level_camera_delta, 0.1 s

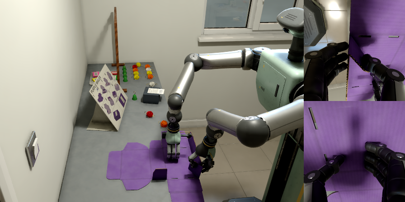R 120 961 1148, 0 100 0, 6 0 -100, 39, tips 0 -29 145, 23 28 147, 0 27 147, -23 27 147. L 237 926 1012, -20 97 9, -98 -20 -7, 27, tips 0 24 144, 23 -20 146, 0 -20 146, -23 -20 145. Base. Camera 981, 1 49 87, 100 -1 0

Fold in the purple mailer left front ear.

R503508503502500499498t500500500i500500501m500497501r500502501 L499499486506501501521t500510501i500486500m500490500r500488501 B500500500
